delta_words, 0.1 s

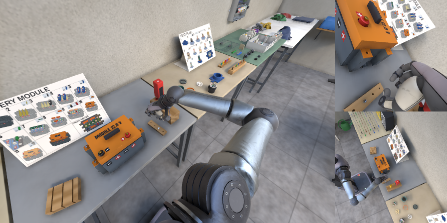R -66 517 413, -1 100 -1, -92 0 38, 10, tips 14 23 90, 15 55 91, 5 36 62, -8 34 55. Base. Head -48 49. Camera 644, 0 75 66, 100 0 0

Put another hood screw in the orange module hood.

R right 12 down 65 away 16 cw 8t501500500i500500500m500500500r500500500 B500500500 E501500
